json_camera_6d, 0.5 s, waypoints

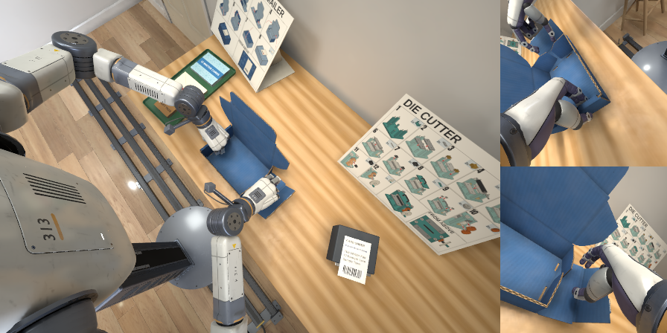R 51 76 735, 25 12 96, 70 -71 -9, 52, tips 14 13 125, 24 80 125, 6 80 126, -10 40 66, -21 39 59. L -129 -71 843, -4 18 98, -66 -74 11, 4, tips 16 -31 125, 22 -49 121, 7 -49 123, -10 -43 54, -22 -41 51. Base. Camera 798, -7 -31 -95
{"right": {"position": [0.051, 0.076, 0.735], "rotation": [-0.668, -0.696, 0.263, 0.701, -0.708, -0.093], "gripper": 0.052, "thumb": [0.014, 0.013, 0.125], "index": [0.024, 0.080, 0.125], "middle": [0.006, 0.080, 0.126], "ring": [-0.010, 0.040, 0.066], "little": [-0.021, 0.039, 0.059]}, "left": {"position": [-0.129, -0.071, 0.843], "rotation": [-0.751, 0.643, -0.147, -0.659, -0.744, 0.110], "gripper": 0.004, "thumb": [0.016, -0.031, 0.125], "index": [0.022, -0.049, 0.121], "middle": [0.007, -0.049, 0.123], "ring": [-0.010, -0.043, 0.054], "little": [-0.022, -0.041, 0.051]}, "base": [0.000, 0.000, 0.000]}

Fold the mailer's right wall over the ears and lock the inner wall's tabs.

{"right": {"position": [0.022, 0.046, 0.778], "rotation": [-0.686, -0.676, 0.269, 0.681, -0.727, -0.090], "gripper": 0.060, "thumb": [0.015, 0.009, 0.125], "index": [0.024, 0.086, 0.125], "middle": [0.006, 0.086, 0.126], "ring": [-0.010, 0.040, 0.066], "little": [-0.021, 0.039, 0.059]}, "left": {"position": [-0.130, -0.066, 0.856], "rotation": [-0.749, 0.641, -0.167, -0.661, -0.741, 0.119], "gripper": 0.000, "thumb": [0.019, -0.069, 0.107], "index": [0.021, -0.044, 0.119], "middle": [0.005, -0.038, 0.117], "ring": [-0.011, -0.043, 0.056], "little": [-0.021, -0.041, 0.051]}, "base": [0.000, 0.000, 0.000]}
